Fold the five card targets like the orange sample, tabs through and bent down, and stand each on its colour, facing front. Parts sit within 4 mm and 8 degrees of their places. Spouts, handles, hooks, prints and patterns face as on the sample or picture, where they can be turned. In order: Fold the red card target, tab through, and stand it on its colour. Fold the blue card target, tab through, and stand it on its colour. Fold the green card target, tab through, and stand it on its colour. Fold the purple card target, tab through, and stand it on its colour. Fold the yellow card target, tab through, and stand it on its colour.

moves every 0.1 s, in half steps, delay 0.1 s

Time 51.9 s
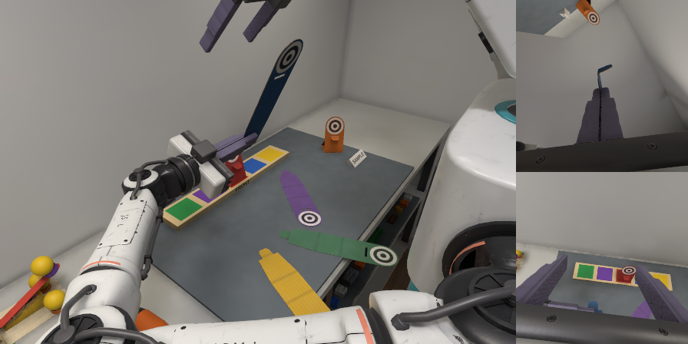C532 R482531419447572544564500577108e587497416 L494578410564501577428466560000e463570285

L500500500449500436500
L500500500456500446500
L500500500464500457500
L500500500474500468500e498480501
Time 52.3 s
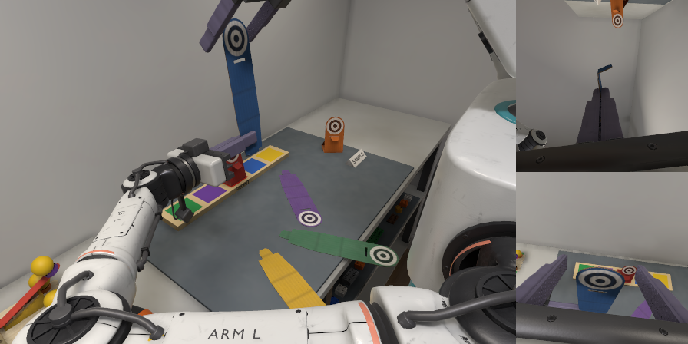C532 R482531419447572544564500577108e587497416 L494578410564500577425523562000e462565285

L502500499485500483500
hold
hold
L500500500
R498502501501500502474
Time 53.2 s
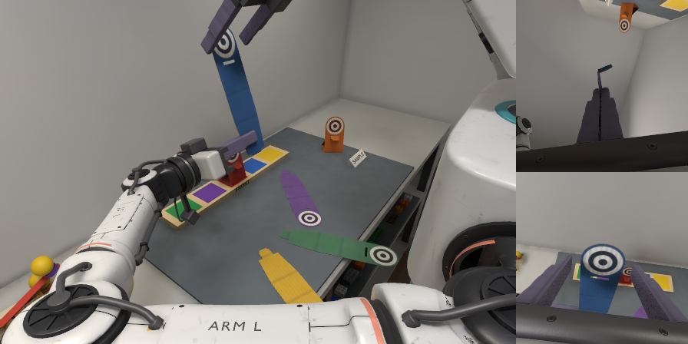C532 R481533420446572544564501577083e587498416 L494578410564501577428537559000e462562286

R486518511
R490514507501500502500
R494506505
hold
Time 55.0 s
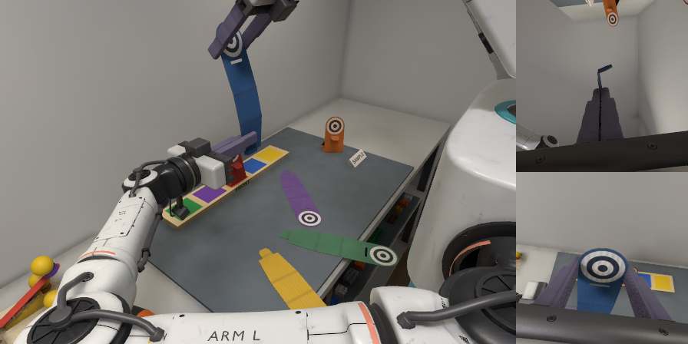C532 R483535419445570545564500577067e588498418 L494578410564501577423497564000e463566285

R540512468 L500500500563500576500
R537518471 L500500500563500576500
R534526473 L499500498564500578500
R531532476 L500500500564500578500e506524499
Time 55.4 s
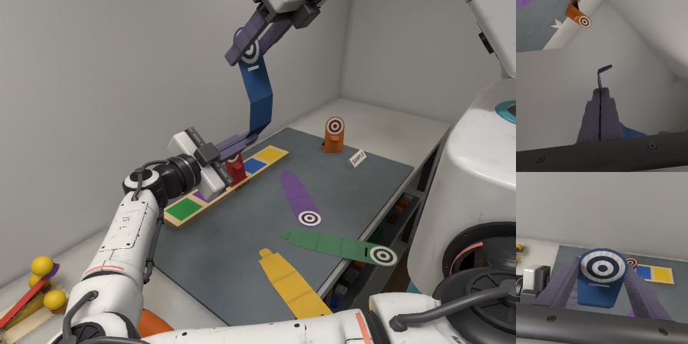C532 R491538412445570545564501577067e594496418 L494578410564501577445431546000e464573285

R525536479 L500500500563500576500
R521538483e509496500 L500500500563500576500
R515542486 L499500498564500578500
R511542490 L500500500564500578500
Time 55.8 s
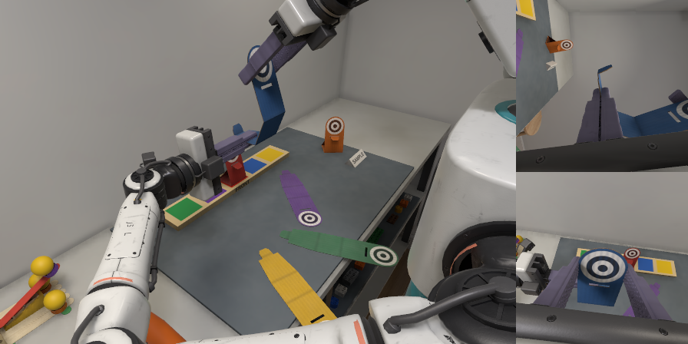C532 R497545407445570545564501577067e597495419 L494578410564501577498400503000e465578285

R505542496 L500500500564502578500
R500540500498500501500 L498500501563500576500
R495540503 L500500500563500576500
R492534506 L500500500563502576500
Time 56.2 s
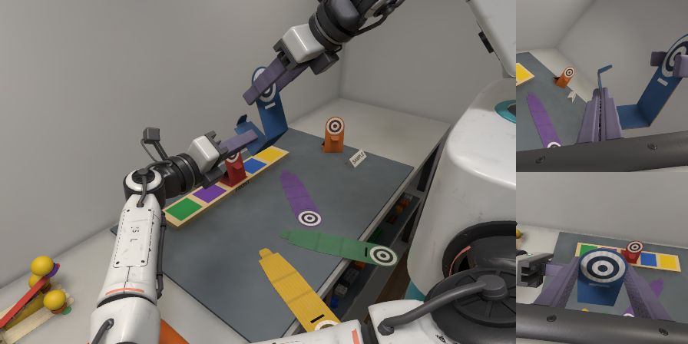C532 R498554406445570545564501577067e595497420 L494578410564501577552426458000e468585285

R488528508 L500500500559502567500
R488522508 L500500500551500560500
R490514507 L500498500540500547500e506514504
R494510505 L502498499530502534500
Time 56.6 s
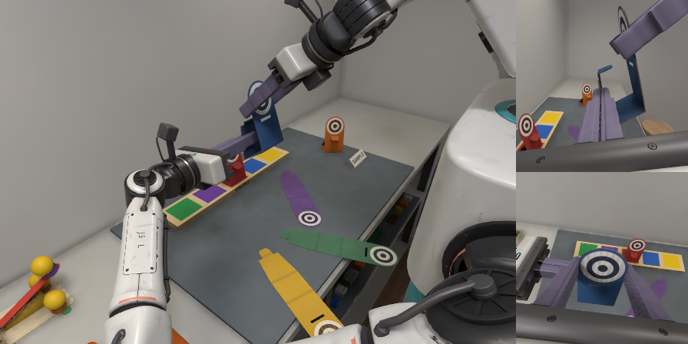C532 R496561408445570545564501577067e593499421 L494578410564502577576485437000e470590287

L500498500518502518500
R498500501
hold
hold
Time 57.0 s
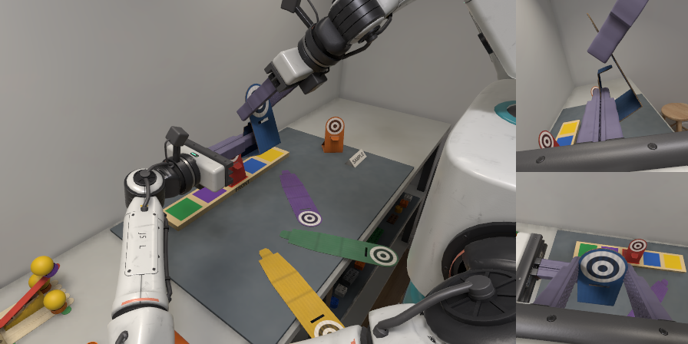C532 R495562409445570545564501577067e592500421 L494578410564502577577506436000e471591287

hold
R500504500 L500500500506500504500
R500506500 L500500500511500510500
R498506501 L500498500512500512500
R498506501 L499498498512500512500
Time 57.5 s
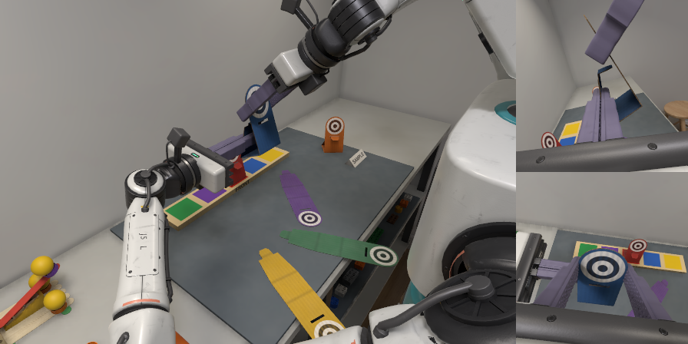C532 R495563409445570545564501577067e591500422 L494578410564501577576511437000e471592288

R496506502e499498498 L502500499516502515500
R495508503 L500500500518502518500
R495506503 L499500498519500522500
R495506504 L502500499522500523500
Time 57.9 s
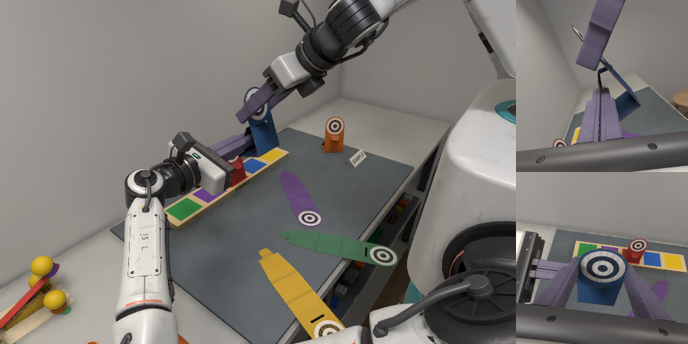C532 R494564409445570545564501577067e591500421 L494578410564501577574527438000e472593288

R495504504 L502498499523502525500
R493504503 L500498500520502524500
R495506503 L500500500516500515500
R498506501 L500500500511500508500
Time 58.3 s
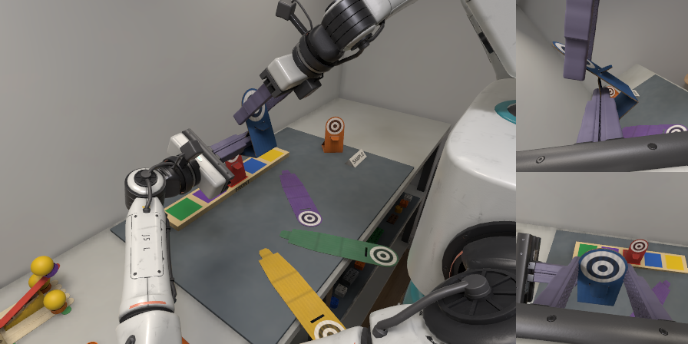C532 R493565410445570545564501577067e590500422 L494578410564502577566550444000e473594289

R498506501
L500498500504502503500
hold
L502498499
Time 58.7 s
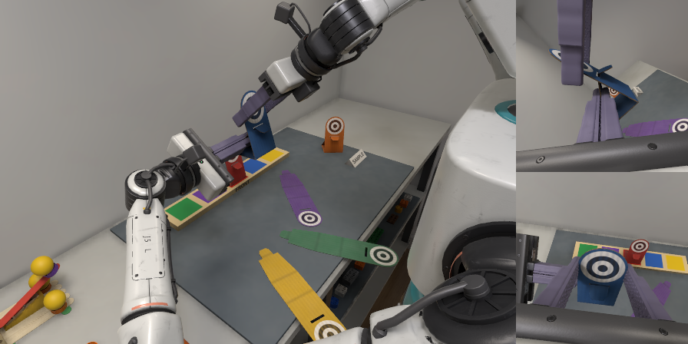C532 R492566411445570545564501577067e589501422 L494578410564502577564555446000e473595289

hold
hold
L502498499502500499511
hold
hold
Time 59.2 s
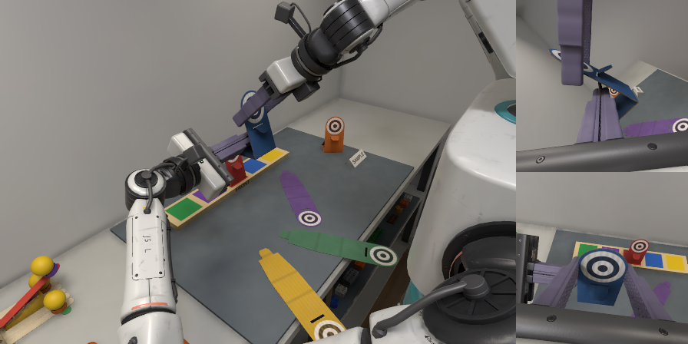C532 R493566411445570545564501577067e590501422 L494578410563502577564555446000e473595289

R500502500500500500500
L497500499
L491502491
L483502479
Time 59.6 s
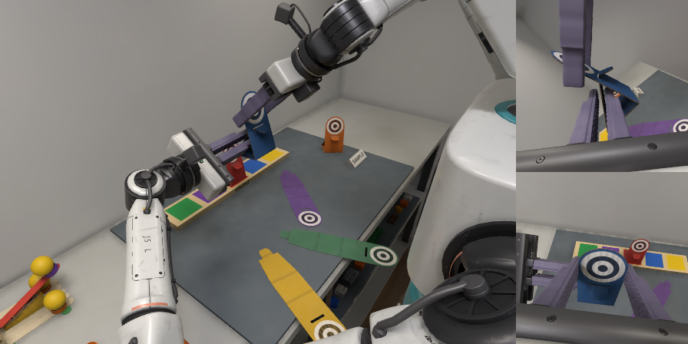C532 R493567411445570545564501577067e590501422 L494578410564501577564555447011e473595289

L471500463497500495500
R498500501 L462498454492500488515
R500504509 L468500460482502477500
R501512521 L478500473472502465500
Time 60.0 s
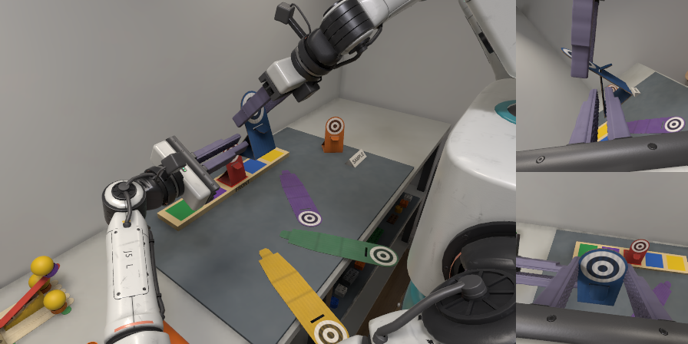C532 R492567411445570545564501577067e590501422 L487578402564500577567549444011e472595283

R505524542 L486500485462500454500
R505536562501500502500 L490500489457500447500e487476482
R508546581 L492500488457500447500
R508550591504500503500e532534543 L490500489460500448500
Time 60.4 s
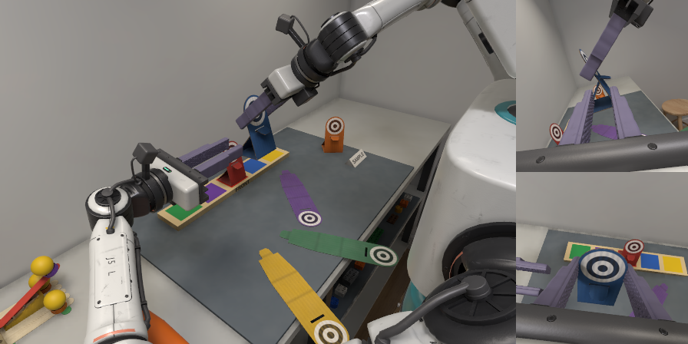C532 R493573422444570545564501577067e592505427 L484578398564500577577504436026e470591279

R509554598e532536543 L491498491459502447500
R511556601504500503500e532542543 L491500491456502446500
R510556599e533558546 L493500490457500447500
R508554596504500503500e533568546 L493500490458500449500
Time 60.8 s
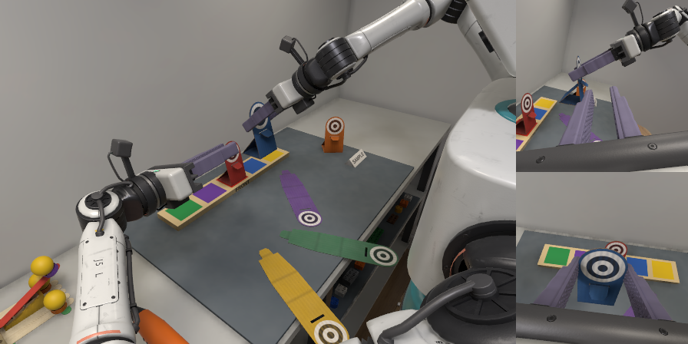C532 R496585443443568546564500577067e600513437 L482578396564500576568454443026e468587276

R508554600504500503500e535578545 L490500489457500447500
R509556602504500503500e533572537 L490500489456500446500
R510556599e527554525 L492500488458500445500
R507554592504500503500e520552519 L492500488460502448500
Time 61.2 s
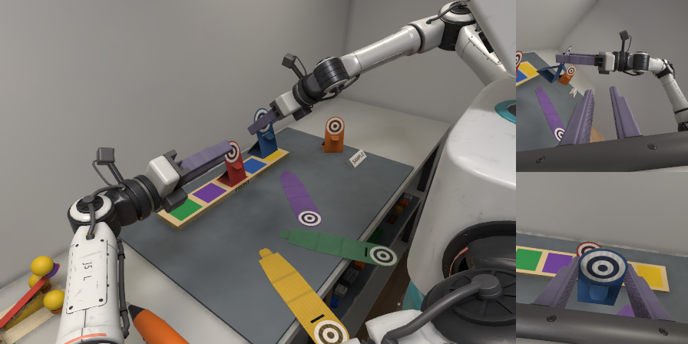C532 R498598466442566548563500577067e607529446 L481578394564500577541416466026e467583273

R500556587e508556516 L492500488461502450500
R490558580 L491500491461500452500
R478556564501500502500 L493500495471500463500
R470554548 L496500495482500477500
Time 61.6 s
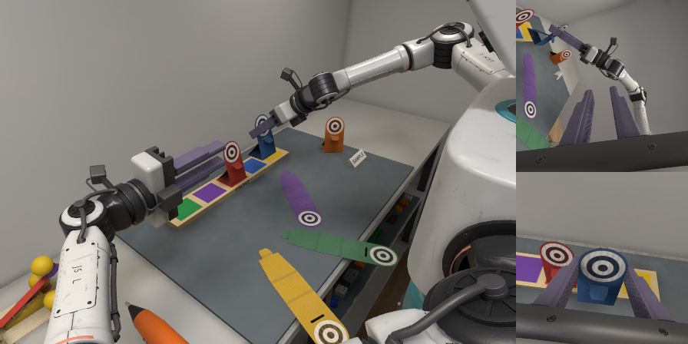C532 R497610484442565548563500577067e608540449 L479578391564499577506400493026e466579271

R465550534 L498500496491500491500
R467542525 L500500500
R476528514501500502500
R486514507e480506496
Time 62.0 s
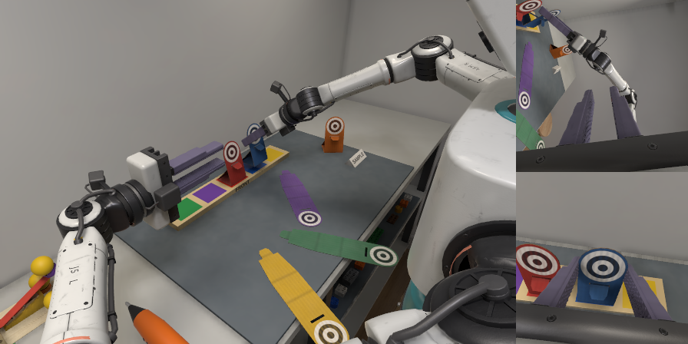C532 R491621492441565549563500577067e600547449 L478578391564499577500400499026e466578270

R493506503
hold
hold
hold
R503506501
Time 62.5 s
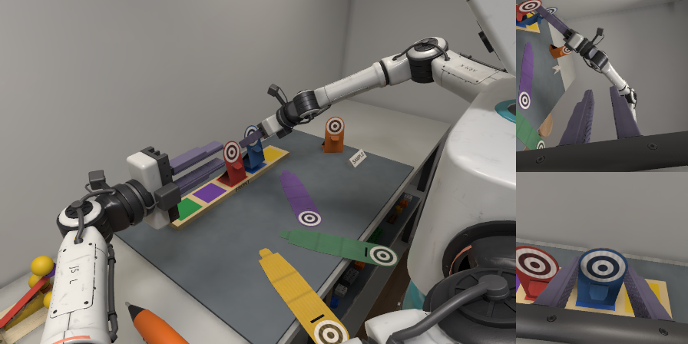C532 R489622492441564549563500577067e597548449 L478578391564499577500400499026e466578271

R503512501
R503516501
R503516501
R500514500
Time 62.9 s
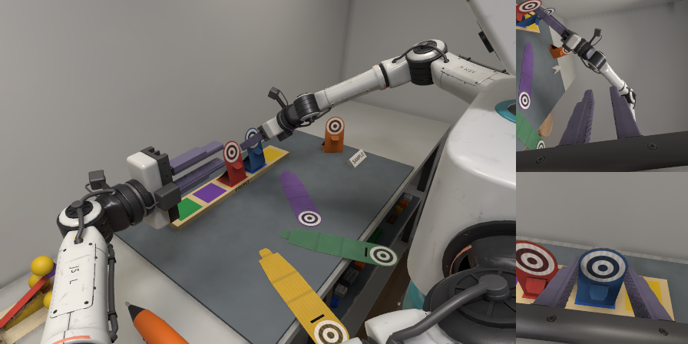C532 R490625493441564549563500577067e597549449 L479578391564499577500400499026e466578271

R500508500
hold
R500502500500502500517
hold
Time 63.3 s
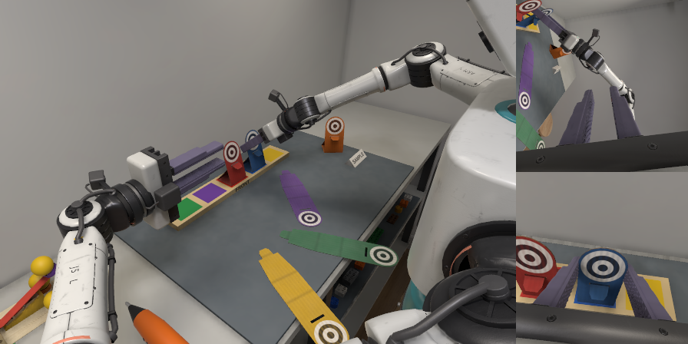C532 R490626493441564549564500577067e597551449 L479578391564499577500400499026e466578271

hold
hold
hold
hold
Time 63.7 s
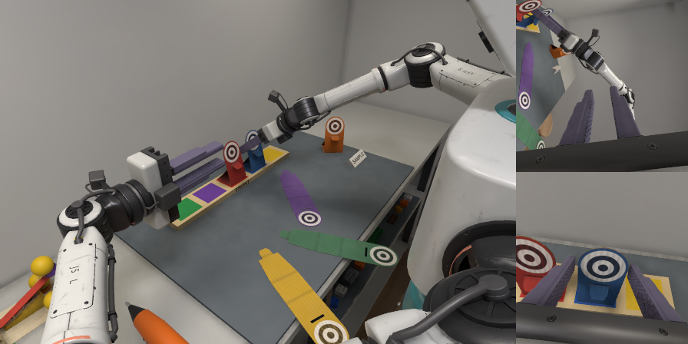C532 R490626493441564549564500577084e597551449 L479578391564499577500400499026e466578271

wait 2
R505490496
R509482491
R516468488
R524458480
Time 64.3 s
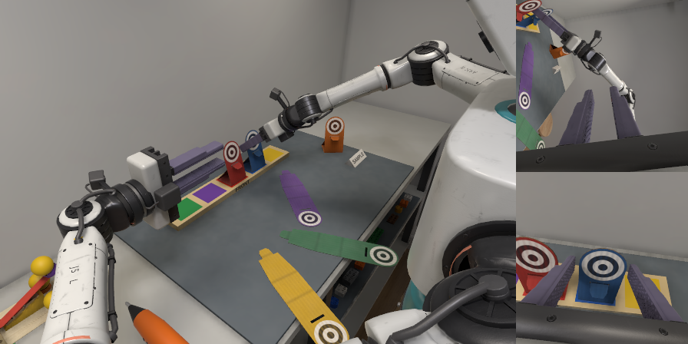C532 R491624491441564549564500577084e598550449 L479578391564499577500400499026e466578271

R533450471499498498500e539462503
R539448461498498496500
R542462449496496491500
R544482434492494484500
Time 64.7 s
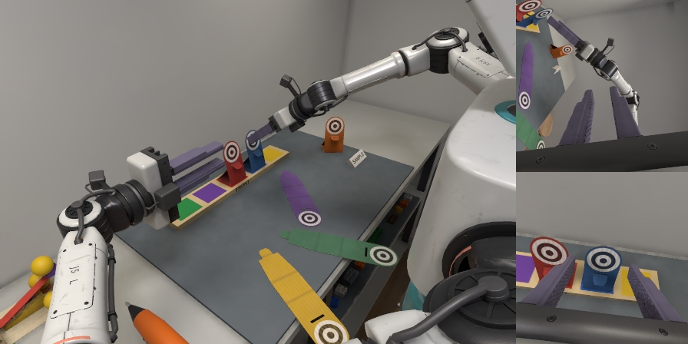C532 R499613484442565548563499577084e607543450 L479578391564499577500400499026e466579271

R549504417489492477500e515470495 L500500500
R553520399488490470500e505468493
R558528390487488468500e497474493
R559532387484488468500e492476493
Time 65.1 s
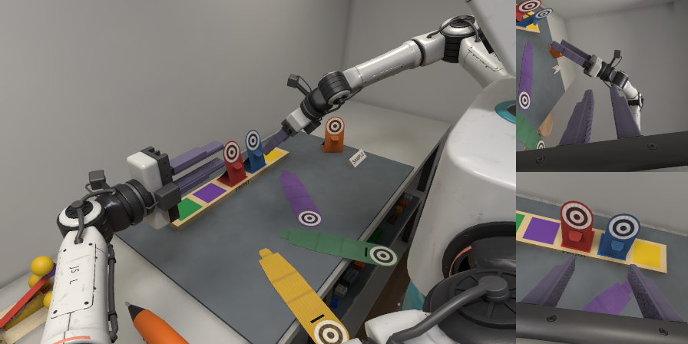C532 R510614464452578539557495582084e612537449 L479578391564499577500400499026e466579271

R556532391484488468500
R555532394484488468500
R556532391483488468500
R559530387481486469500e472488493
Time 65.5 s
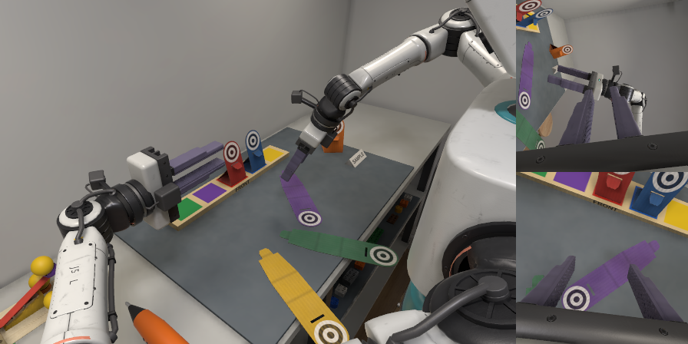C532 R522620441468591526548492587084e610533448 L479578391564499577500400499026e466579270

R558530390479486470500e467490491
R554528396480486472500e465496492
R552532400483486473500
R548534406484488477500
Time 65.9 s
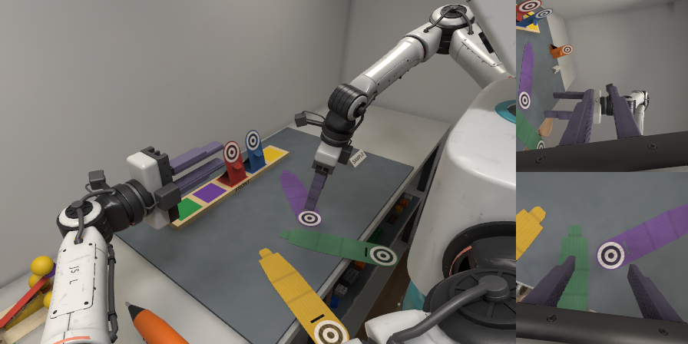C532 R534627417487599510537496593084e603531446 L479578391564499577500400499026e466578270

R540534427486492480500
R528532451489494487500
R514528473495496494500
R506522488
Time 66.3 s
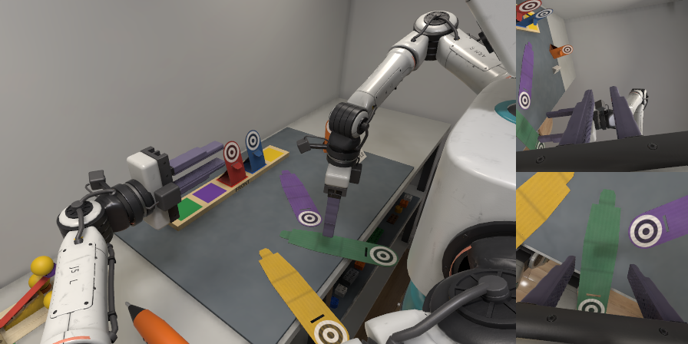C532 R541634403499600501531500595084e595534445 L479578391564499577500400499026e466578270

R501512497499500498500
hold
hold
hold
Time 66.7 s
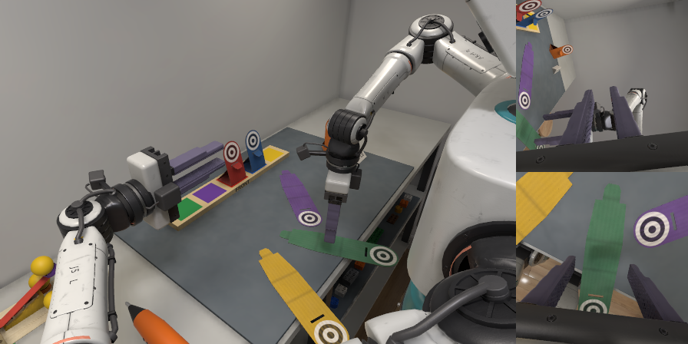C532 R542636402500600500531500595084e593536445 L479578391564499577500400499026e466578270

R498514501
R498530501
R500546500e487518502
R500554500498500501500e484524499
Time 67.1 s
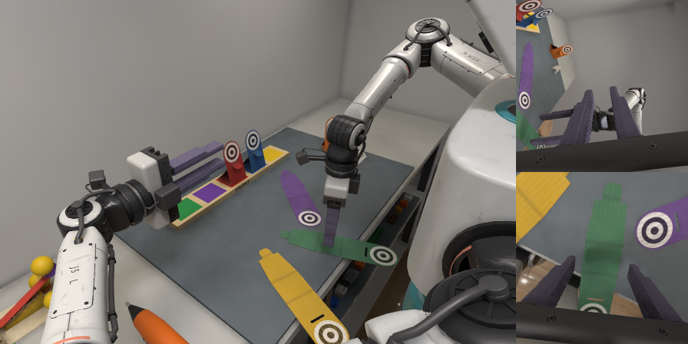C532 R541641402500600500531500595084e592538445 L479578391564499577500400499026e466578270

R498546501
R500534500
R502520499
R500512500501502502479
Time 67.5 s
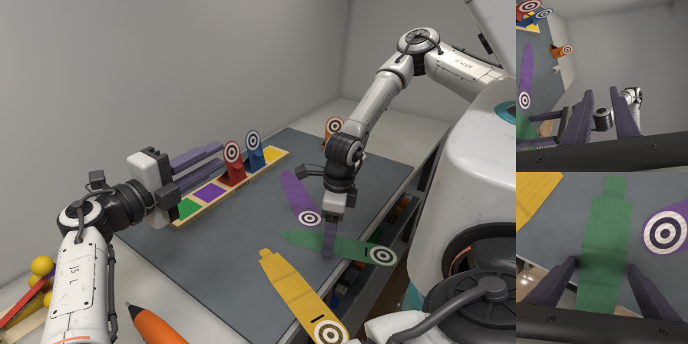C532 R542650402500600499531500595084e589543445 L479578391564499577500400499026e466579270

hold
hold
hold
hold
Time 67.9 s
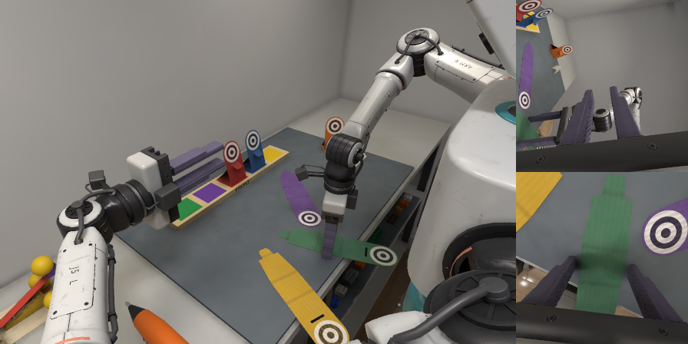C532 R541650402500600500532500595079e589543445 L479578391564499577500400499026e466579270

R500508500500500500500
R500506500
R497496504500500500493
R495482507
R486460511
